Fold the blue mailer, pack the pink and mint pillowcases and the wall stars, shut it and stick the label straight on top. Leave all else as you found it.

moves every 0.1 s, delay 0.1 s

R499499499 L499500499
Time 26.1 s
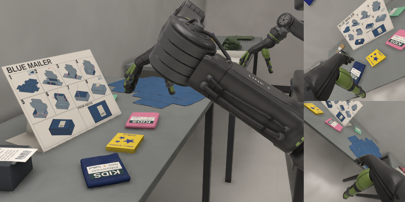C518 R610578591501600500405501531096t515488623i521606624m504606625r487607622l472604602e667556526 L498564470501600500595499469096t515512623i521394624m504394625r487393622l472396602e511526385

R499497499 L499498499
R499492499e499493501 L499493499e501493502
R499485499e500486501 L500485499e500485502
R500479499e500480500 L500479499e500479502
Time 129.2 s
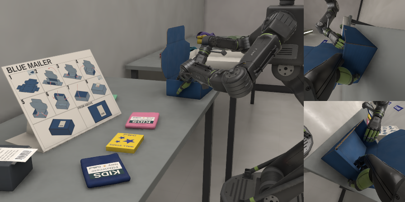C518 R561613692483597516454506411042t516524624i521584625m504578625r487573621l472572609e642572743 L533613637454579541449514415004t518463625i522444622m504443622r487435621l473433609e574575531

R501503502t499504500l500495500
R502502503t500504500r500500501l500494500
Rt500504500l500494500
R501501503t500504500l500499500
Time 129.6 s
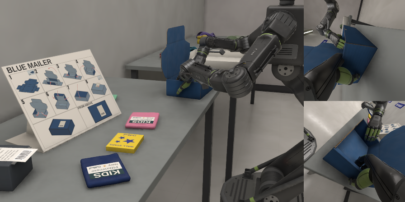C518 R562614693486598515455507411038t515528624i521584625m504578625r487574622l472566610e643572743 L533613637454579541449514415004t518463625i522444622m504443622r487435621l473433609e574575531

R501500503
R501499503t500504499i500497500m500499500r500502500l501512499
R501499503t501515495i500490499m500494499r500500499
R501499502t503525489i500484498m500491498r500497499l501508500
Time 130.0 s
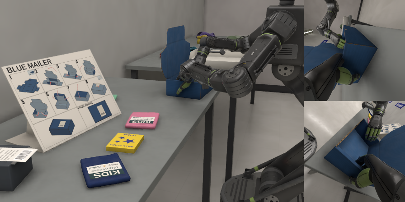C518 R562614694486598515455507411033t515532624i521582625m504579625r487576622l472572609e643572743 L533613637454579541449514415004t518463625i522444622m504443622r487435621l473433609e574575531

Rt503525489i500485498m500490498r500495499l500502500
Rt503523490i500487498m500490498r500495499l500498500
Rm500490498r501495499l500499500
Rt503523490i500488498l500499500
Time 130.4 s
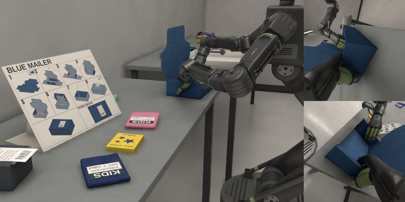C518 R562614695486598515455507411024t515537623i521576625m504576625r487574621l473576609e644572743 L533613637454579541449514415004t518463625i522444622m504443622r487435621l473433609e574575531

Rl500498500
R500498499l500499500
hold
Rr500496499l500499500
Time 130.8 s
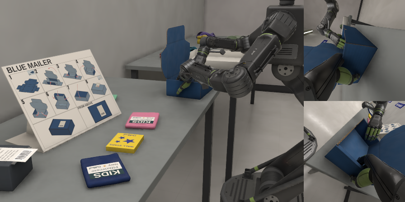C518 R562614695486598515455507411022t516537623i521575625m504574625r488573621l473574609e643572743 L533613637454579541449514415004t518463625i522444622m504443622r487435621l473433609e574575531

hold
Rt503524490i499489498m500492498
Rl500499500
Rm500492498l500499500
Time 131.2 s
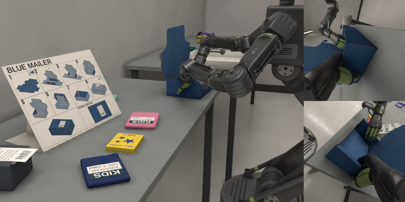C518 R563614695486598515455507411020t515538623i521573625m504573625r488572621l473573609e644572743 L533613637454579541449514415004t518463625i522444622m504443622r487435621l473433609e574575531

Rr500497500
Rl500499500
Rr500497500
Rr500496500
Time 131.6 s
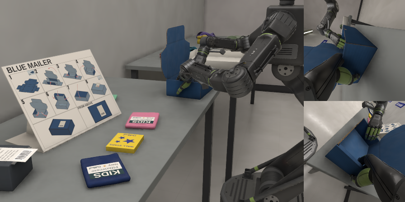C518 R563614695486598515455507411017t515539622i520572624m504571625r488570621l473572609e644572743 L533613637454579541449514415004t518463625i522444622m504443622r487435621l473433609e574575531

Rr500497500
Rr500499500
Rr500501500
Rt503522490
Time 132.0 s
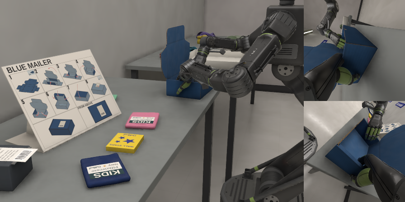C518 R563614695486598515454507411017t515540622i520571624m504571625r487571622l473572609e644572743 L533613637454579541449514415004t518463625i522444622m504443622r487435621l473433609e574575531

Rr500499500
Rr500497499
hold
Rr500499500
Rr500499500
Rt503523490i500491498m500492498r500496499l500499500
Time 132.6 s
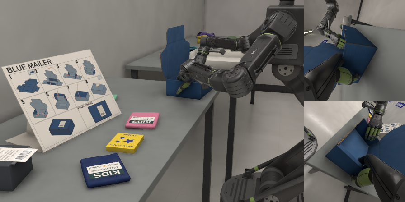C518 R563614695486598515454507411016t515540622i520571624m504571625r487570621l473572609e644572743 L533613637454579541449514415004t518463625i522444622m504443622r487435621l473433609e574575531

hold
hold
Rl499499500
Rm500494498
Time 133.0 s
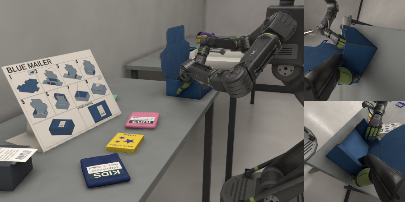C518 R563614695486598515454508411014t515540622i520569624m504569625r487568621l473571609e644572743 L533613637454579541449514415004t518463625i522444622m504443622r487435621l473433609e574575531

Rl500499500
hold
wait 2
Rr500497500
hold
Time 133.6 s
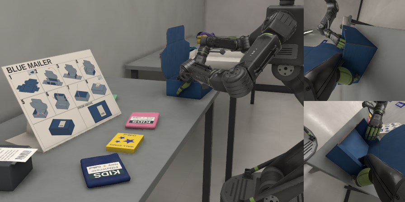C518 R563614695486598515454508411013t515541622i520569624m504569625r487568621l473570609e644572743 L533613637454579541449514415004t518463625i522444622m504443622r487435621l473433609e574575531

Rr500498500
R499499497r500499500
Rr501500500
hold
hold
Rr500498499
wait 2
Rr500497500
hold
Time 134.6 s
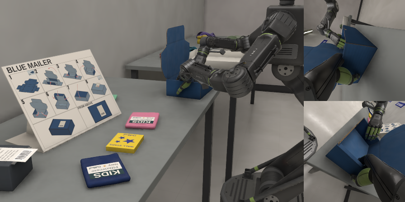C518 R563614695486598515454508411013t515541622i520569624m504569625r488568622l473570609e644572743 L533613637453579541449514415004t518463625i522444622m504443622r487435621l473433609e574575531

R499499496
Rr500500499
Rr500501500
Rr500499500
Rt503523490i500492498m501492497r500496499l500499500
Rr500495499
R500498498 L501505500
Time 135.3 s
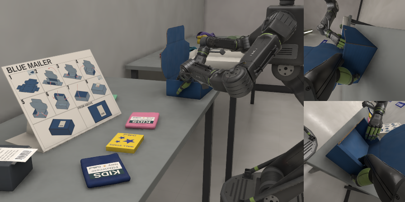C518 R563614695486598515454508411012t515541622i521568624m504568624r487568621l473570609e644572743 L533613637453579541449514415004t518463625i522444622m504443622r487435621l473433609e574575531

R501498499m500494498l500499500 L501505499
R502498500i500493498m500493498r500496499
R502499500i500493498l500499500 L500505498
R502499501t503518491i500492498l500499500 L500505497
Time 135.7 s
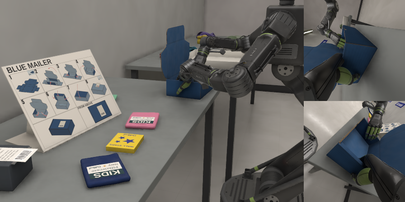C518 R563614696486598515455507411005t515546621i521566624m505566624r487566621l473569609e645571744 L532613637454579541449514415004t518463625i522444622m504443622r487435621l473433609e574575531

R502499502t503518492m500493497r501496499
R502499502t503517492l500499500
Ri500491498m500492497r501495499
Rm500491497l500499500
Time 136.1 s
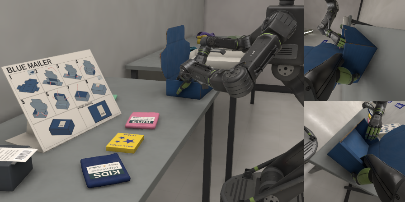C518 R564614697486598514455507411004t515547621i521567624m504567624r488566621l473567609e645571744 L532613636454579541449515415004t518462625i522443623m504442622r487435621l473433609e574575531

hold
L500505497
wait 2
R501501501502500507500 L500505498
R502501499503500513500
R503501498503499516500r500494498l499499500 L501505499
R503501498503499516500
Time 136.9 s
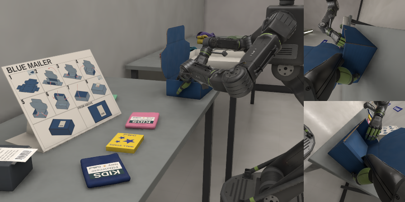C518 R564614697474595517455503411004t515547621i521566624m504566625r488566622l473567609e652572745 L532613636453579541449514415004t518462625i522443623m504442622r487435621l473433609e574575531

R502502497504499516500 L501505500
R502502497504499516500
R502503497504498516500t502518492l500499500 L501505500
R503505498504498516500t502520491i499494498
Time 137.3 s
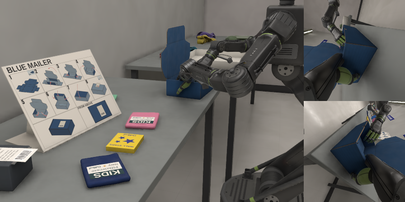C518 R563614696454586521456498410004t517544623i521564624m504564624r488564621l472567609e659573745 L532613636453579541450514415004t518462625i522443623m504442622r487435621l473433609e574575531

R503508498503498512500t500522490m500495498
R503512498t500526486i499494498m500497499r500498500
R503516498 L501506500
R503518497
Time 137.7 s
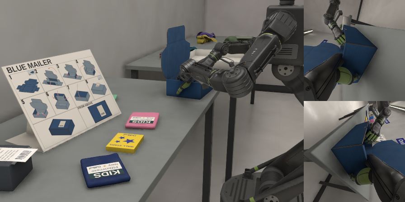C518 R563614696447581523456496410005t519542623i521562623m504562623r488563621l472566609e661573745 L532613636453578541450514415004t518462625i522443623m504442622r487435621l473433609e574575531

R503519497
R503518498r500499500
hold
hold
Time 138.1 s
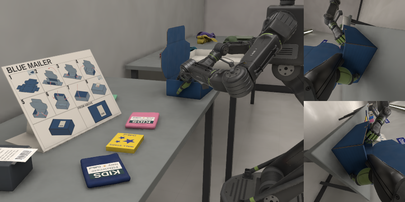C518 R563614695447582523456496410004t518542623i520562623m504562623r487563621l472566609e661574745 L533613636453579541450514415004t518462625i522443623m504442622r487435621l473433609e574575531

Rt500514494i500497499m500498499r500499500
Rt500499500i500499500m500499500r500499500
Rt500498500i500502500m500502500r500502500l500502500
Rt500499500i500503500m500503500r500503500
Ri500502500m500502500r500501500
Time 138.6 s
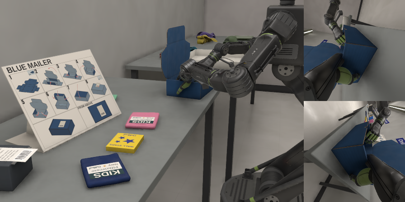C518 R563614695446581521457495410009t518538624i520562623m504563623r487563621l472567609e661574745 L533613636453579541450514415004t518462625i522443623m504442622r487435621l473433609e574575531

Ri500498500m500497500
Ri500494500m500497500
Rt501504499
hold
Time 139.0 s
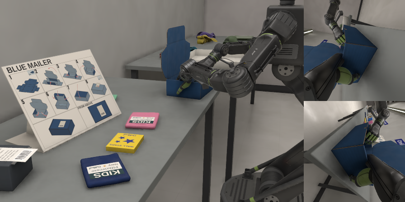C518 R563614695446581520457494410009t517537624i520560623m504562623r487564621l472568609e661573745 L533613636453579541450514415004t518462625i522443623m504442622r487435621l473433609e574575531

Rt501505498
hold
Rt501506498
Ri500499499
hold
Rt501507498
R504512501
R504504501t501508498i500498500
R502497501501496506500
